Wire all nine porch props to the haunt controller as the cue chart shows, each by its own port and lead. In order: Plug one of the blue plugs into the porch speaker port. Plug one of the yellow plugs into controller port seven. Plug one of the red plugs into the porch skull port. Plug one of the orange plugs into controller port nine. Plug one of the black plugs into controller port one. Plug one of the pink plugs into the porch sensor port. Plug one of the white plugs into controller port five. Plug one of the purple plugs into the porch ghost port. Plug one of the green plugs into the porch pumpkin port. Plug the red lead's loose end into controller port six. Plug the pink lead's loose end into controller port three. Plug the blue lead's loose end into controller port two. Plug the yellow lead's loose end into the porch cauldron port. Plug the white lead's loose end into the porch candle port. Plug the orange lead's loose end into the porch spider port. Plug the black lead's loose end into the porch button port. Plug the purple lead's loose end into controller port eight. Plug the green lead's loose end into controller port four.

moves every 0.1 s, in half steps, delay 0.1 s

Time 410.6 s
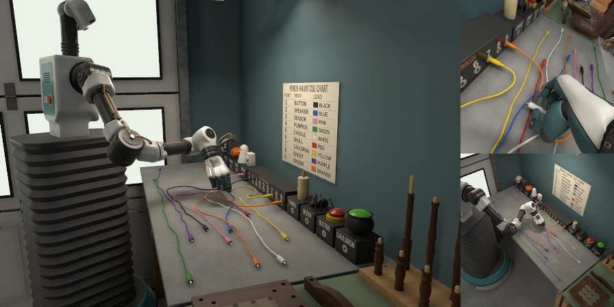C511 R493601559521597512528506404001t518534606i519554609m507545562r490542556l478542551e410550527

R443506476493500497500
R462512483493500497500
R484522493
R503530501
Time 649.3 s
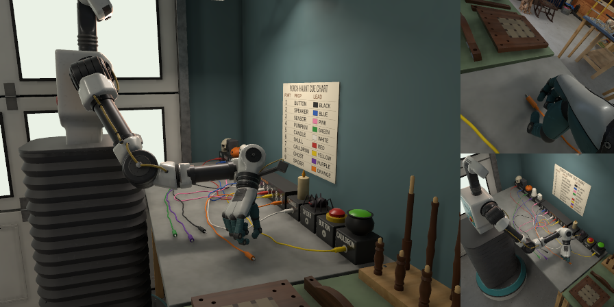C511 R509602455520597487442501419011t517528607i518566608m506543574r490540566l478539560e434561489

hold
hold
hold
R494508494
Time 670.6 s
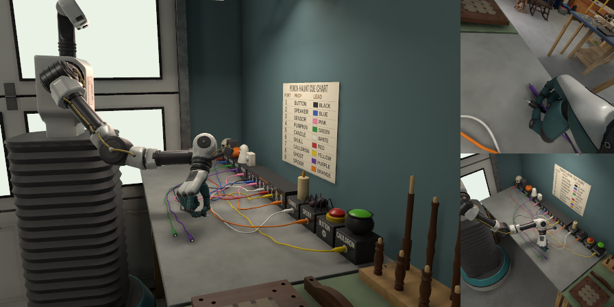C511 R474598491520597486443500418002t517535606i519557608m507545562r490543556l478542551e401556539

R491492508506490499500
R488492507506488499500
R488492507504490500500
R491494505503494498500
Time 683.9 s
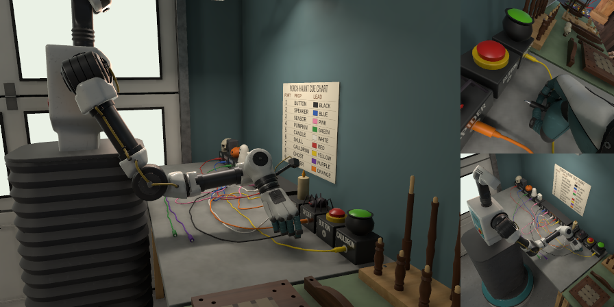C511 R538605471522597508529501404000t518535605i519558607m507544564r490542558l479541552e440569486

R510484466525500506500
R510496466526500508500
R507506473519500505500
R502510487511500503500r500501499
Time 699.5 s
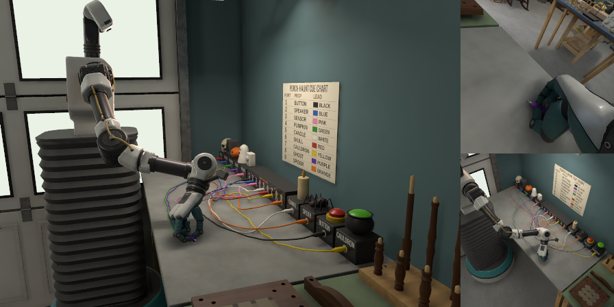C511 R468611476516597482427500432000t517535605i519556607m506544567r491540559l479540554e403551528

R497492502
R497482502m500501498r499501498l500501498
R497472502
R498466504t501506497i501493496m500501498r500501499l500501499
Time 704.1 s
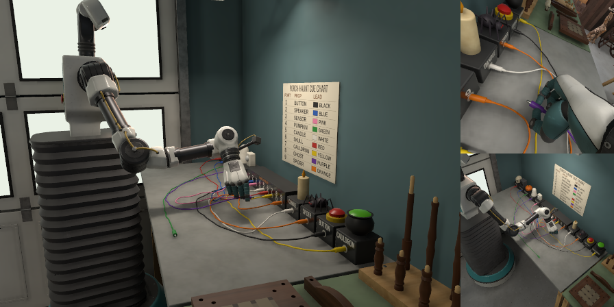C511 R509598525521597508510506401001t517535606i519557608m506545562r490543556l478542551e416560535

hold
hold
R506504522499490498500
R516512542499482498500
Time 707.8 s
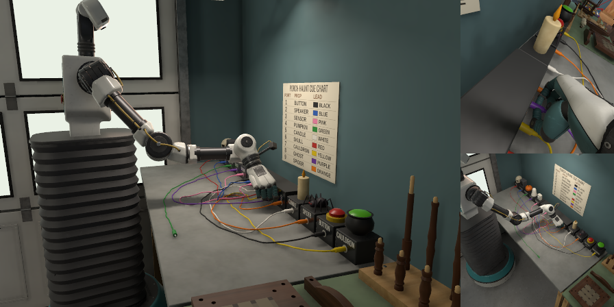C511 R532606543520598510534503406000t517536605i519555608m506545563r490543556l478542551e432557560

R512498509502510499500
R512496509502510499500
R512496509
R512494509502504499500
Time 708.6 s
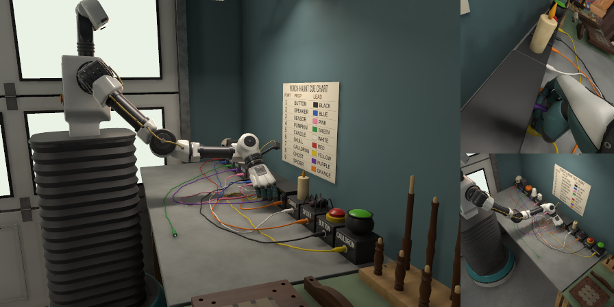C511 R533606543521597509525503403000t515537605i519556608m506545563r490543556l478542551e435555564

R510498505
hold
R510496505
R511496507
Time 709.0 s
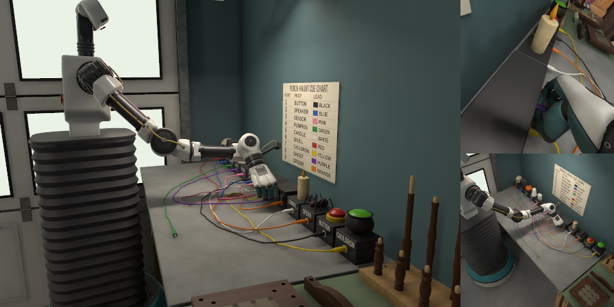C511 R533606544521597509525504403000t514537605i519556608m506545563r490543556l478542551e436554564

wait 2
R506498506t505519488i504481487
R502498503502496499500t502507497i501493497
R499498503t500499500i500501500
R497500502500496500500t500497500i500503500
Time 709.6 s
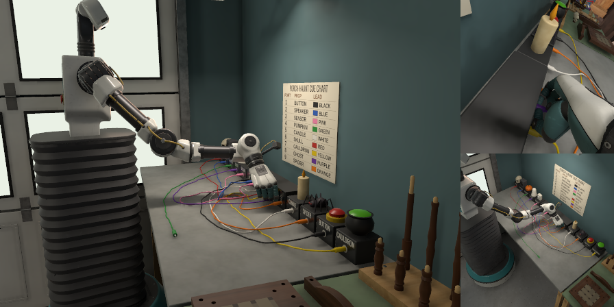C511 R533606543521597510526504404000t514536606i519556608m506545563r490543556l478542551e436554564

R496500500t500495500i500505500
R495498499500498500500t502492500i499509499m500499505r500498504l501498502
R489488497t504492501i499509500m500500506r500499504l500499503
R482480497t504492502i498510501m500500506r500498507l501498506
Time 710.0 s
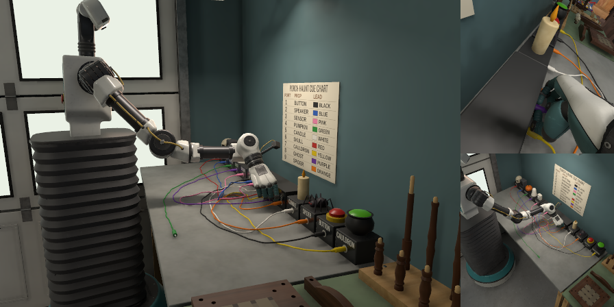C511 R533605544522597510527504404003t514533605i519559607m506544564r490542557l478541551e434555563

R474474492500500500500t504494502m500500506l500499503
R467470492t501501501i500502501m500499505r500500503
R453470488t499504500i500497500r500500502l500500502
R443474487r500500502
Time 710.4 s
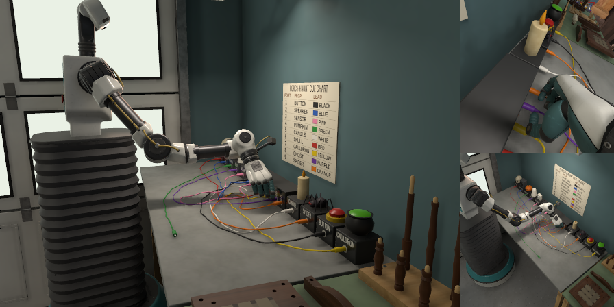C511 R528601542522597510528504404014t518527607i517568608m506544573r490541564l478540556e430558558

R447480485i500497500
R459484490r500500501l500500502
R475490494
R490494499
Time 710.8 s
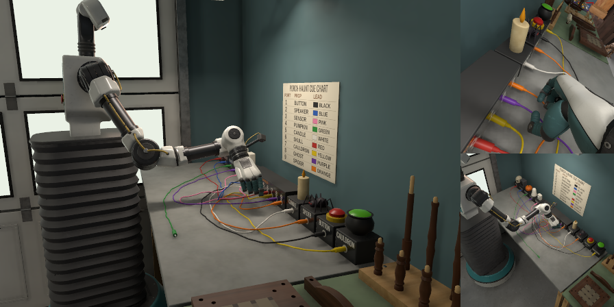C511 R519598539522597510528504404009t517530607i517564608m506543574r490540566l478539559e422562550

Rl501500500
hold
hold
R507500515
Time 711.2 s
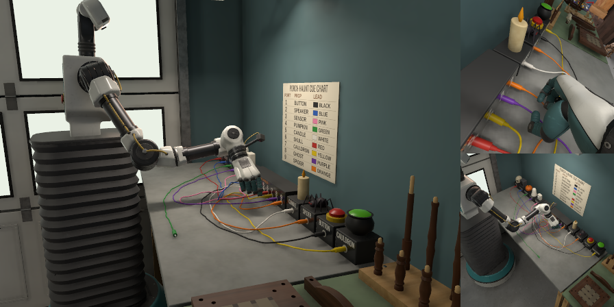C511 R519598539521597510528504404009t517530606i518564608m506543574r490540566l479539559e421562549

R518504531
R528506546499498498500
R531508551
R529510548
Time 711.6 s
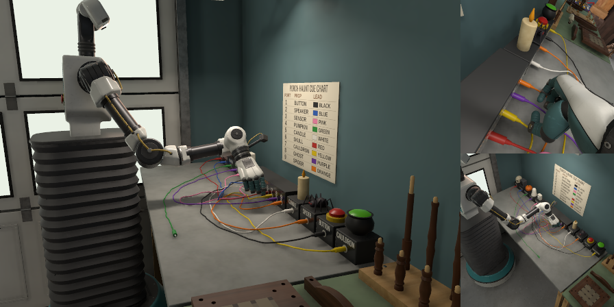C511 R523599545522597510528504404009t517530606i518564608m506543574r490540566l479539559e424562555

R525512541
R515514526
R508516514
R503518505
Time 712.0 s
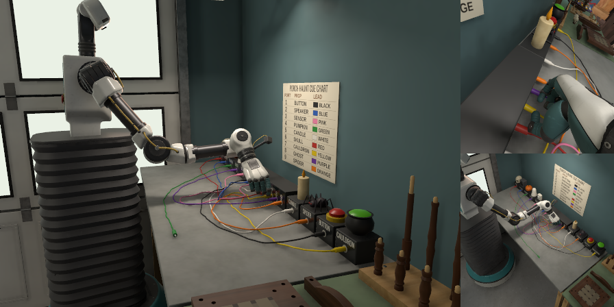C511 R528602552522597510528503404009t517530606i518564608m506543574r490540566l479539559e429560564

R502518503
hold
R498508501
R498508501
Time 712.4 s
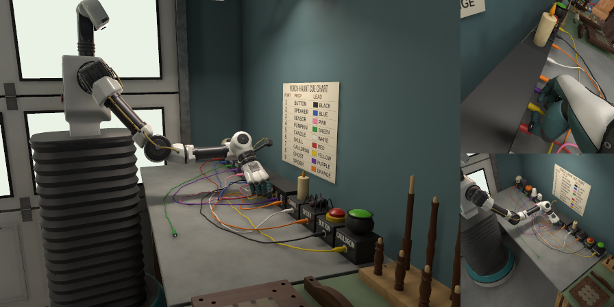C511 R528604552523597509528503404009t517530606i518564607m506543574r490540566l479539559e429560565

Rt501500500
hold
Rt500505500i500496501
Rt500505500
Ri501496500
Rt500503500i501495500
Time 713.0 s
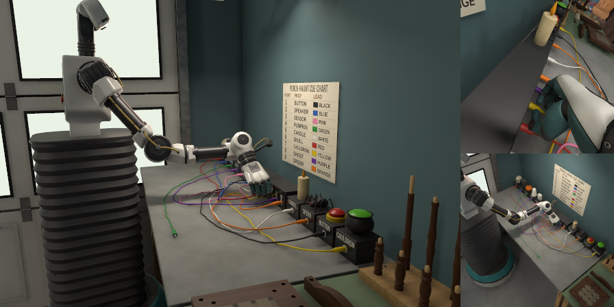C511 R528605553522597510529503404003t517533606i518560608m506543574r490540566l479539559e429560565

Rt500497500i501495500
Ri500495500
Rt500503498i500496497
Rt502515492i503488491m500500498r500500498l500500498
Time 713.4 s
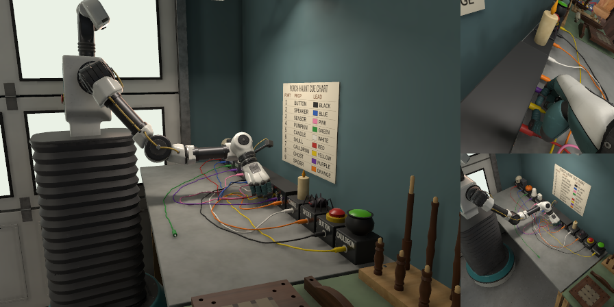C511 R529605552522597510528503404002t517533606i519555608m506543574r490540566l479539559e429560565

R495500503500500500500t503524486i505481484m500500497r500500497
Rt503525484i505478482m500500497r500500497l500500497
R498500501500504500500t504526483i506476481m500500497r500500497
R502500503500512500500m500500497r500500497l501501498
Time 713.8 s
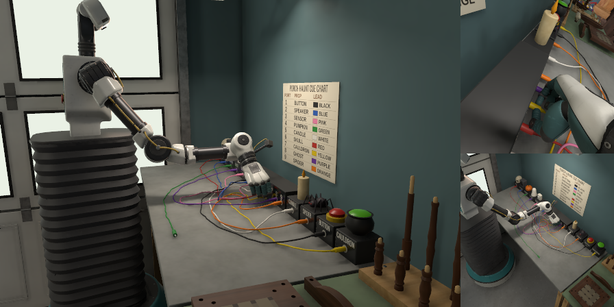C511 R528606553522597510529503404000t518535606i519556608m506544571r490540563l479540557e429560565

R506498506500516500500m500500497r500500497l501501498
R510500508500514500500m500500497r500500497l500501498
R511498507500510500500
R511496507i506476480m500500497r500501497l500500498
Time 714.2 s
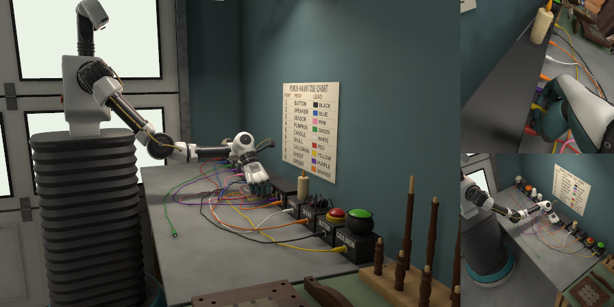C511 R529605553523597508520503402000t516535606i518557609m506544567r490540559l479541554e432558568

R510496508
R508496509t506524484i506476479m500501498l500501498
R507500508m500501498r499501499
R510502505
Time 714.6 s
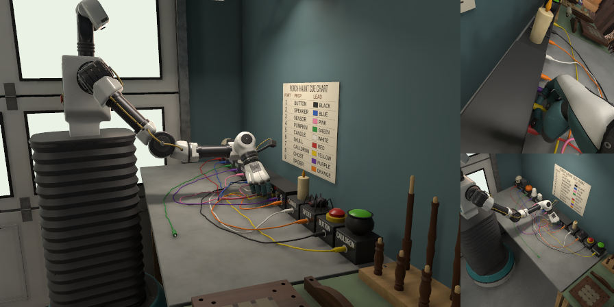C511 R529605553523597508518503402000t515537605i518557609m506544564r490541557l478541552e433557569

R511502503
R513500502t506523484r500502499
hold
R512498504
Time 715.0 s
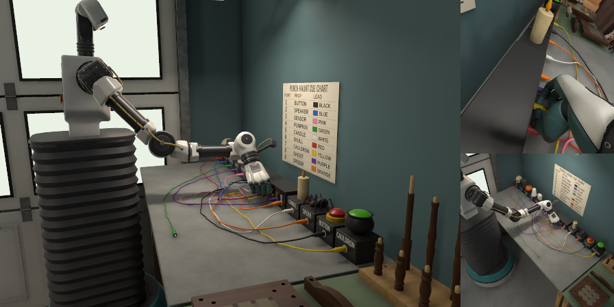C511 R529605553523597508518504402000t514537605i518557609m506545563r490543556l478542551e433557569

R511498507
hold
hold
R508498505502496499500t504513493i503486491
R503500501502492499500t500499500i500499500
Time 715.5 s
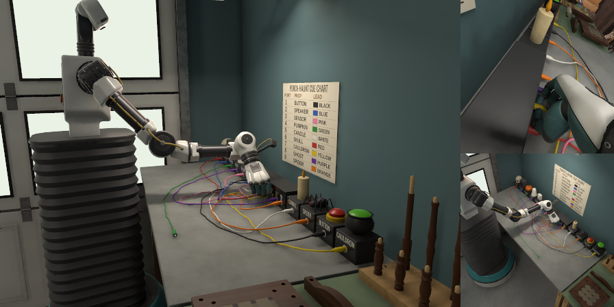C511 R529605553523597508518503402000t514537605i518557609m506545563r490543556l478542551e433557569

R499500498500490500500t500498500i500502500
R495500499500490500500t500496500i499504500
Rt501492502i499509499m500499503r500499502l500499501
R492498498500496500500t502491503i499509499m500499506r500496504l500500503
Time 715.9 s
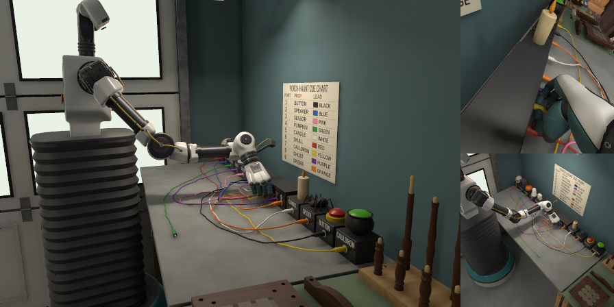C511 R530605553523597509524504403001t514535605i518558609m506545563r490543556l478542551e432558567

R487490498t503490503i499509500m500500506r500499505l500499503
R482482497t503491502i499508501m500500506r500499503l501497504
R475474494m500500505r500501504l501498504
R469470491t501503499i500500501m500500504r500500504l501499503
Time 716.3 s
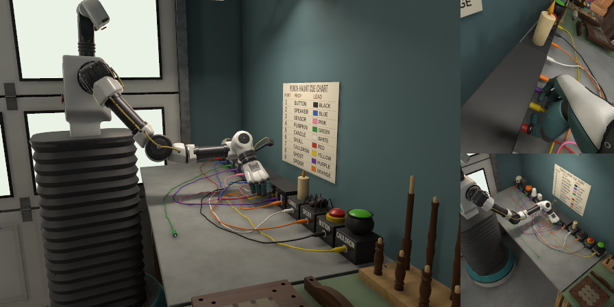C511 R528604553522597510525504403015t517525607i517567607m506544570r490541560l478540555e430560565

R453470488t500505499i500497500
R442474486i500496500r500500502l500500502
R445480486m500500501
R460484487r500499501
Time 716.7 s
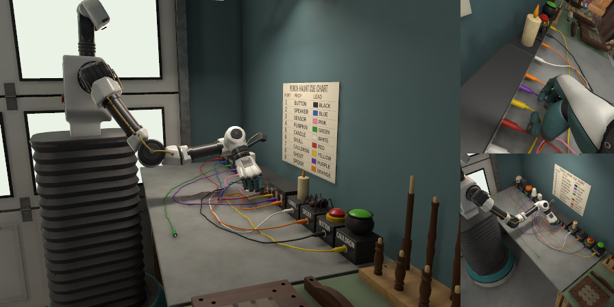C511 R520599550523597510525504403011t518529606i517566608m506544573r490541564l479539558e423564559

R478490494r500499501
R490494499
hold
hold
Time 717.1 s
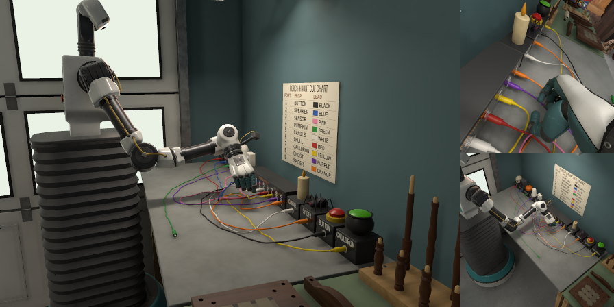C511 R515597548523597510525504403010t518529606i518564608m506544574r490540566l479539559e419566555

R490496480500508500500t500498500i500502500
R483496459501520502500
R475496435502530503500
R470496427503536505500
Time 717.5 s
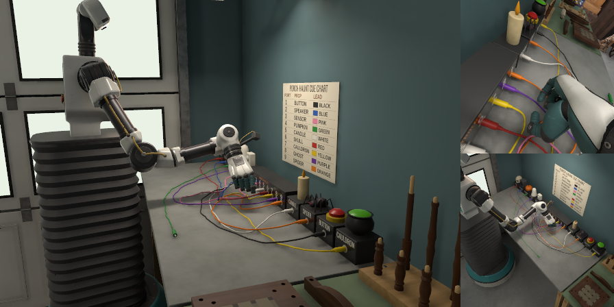C511 R514597546523597509522504403011t518528606i518565608m506544574r490540566l479539559e419565552

R469496421503540505500
R470496427503538505500
R475496438502532503500
R480496456502522503500
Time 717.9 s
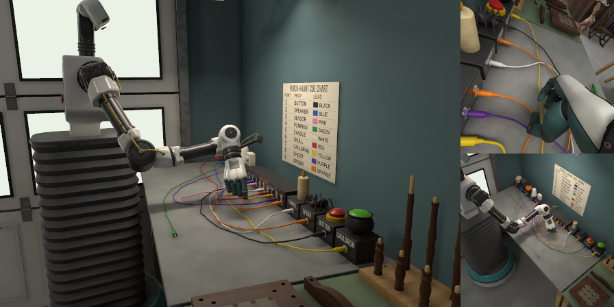C511 R509598530521598506495507400013t518528606i518566608m506544574r490540566l479539559e420561543

R489496474501512502500
hold
hold
hold
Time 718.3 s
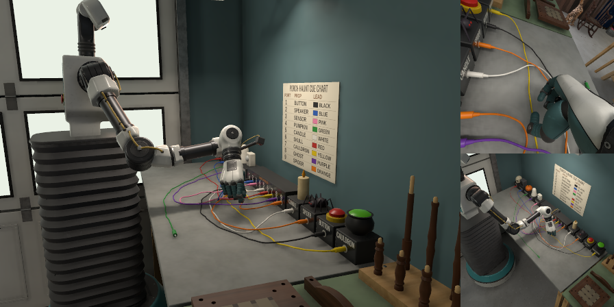C511 R506598524521598504484508402013t518528606i518566608m506544574r490540566l479539559e420559539

B499500500
B492504500
B479512500
B466520499
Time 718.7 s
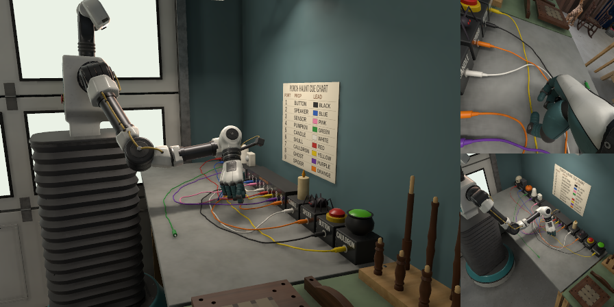C511 R506598524520598504484507401013t518528606i518566608m506544574r490540566l479539559e419559539

B457525499
B454527499
B457525499
B466519499
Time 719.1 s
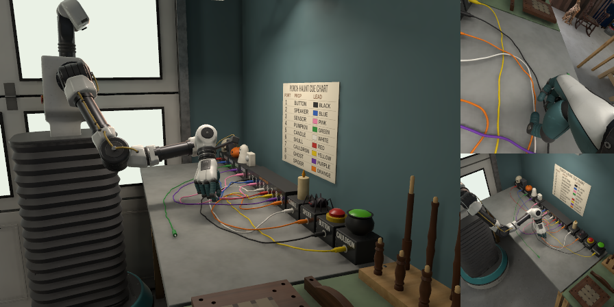C511 R485597525521598504484507402013t518528606i518566608m506544574r490540566l479539559e399560540

B480511500
hold
hold
hold
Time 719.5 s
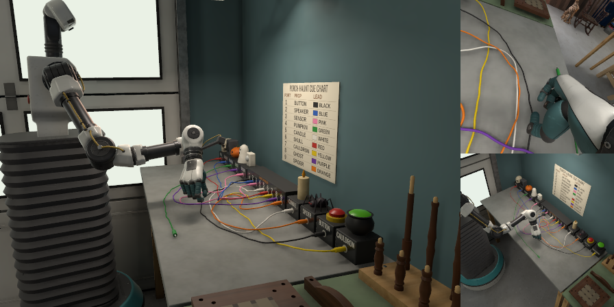C511 R474597526521598504484508402013t518528606i518566608m506544574r490540566l479539559e389559542

hold
hold
hold
hold
